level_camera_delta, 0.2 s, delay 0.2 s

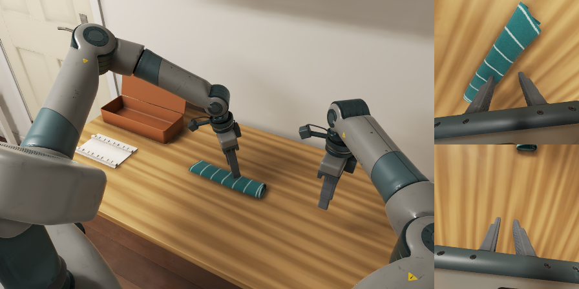R 278 676 631, 0 100 0, 52 0 85, 29. L 47 748 841, 20 98 4, -22 1 98, 56. Base. Camera 778, 0 61 79, 100 1 0

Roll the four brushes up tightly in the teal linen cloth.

R500500500500500500500 L501473506502515504508 B500500500
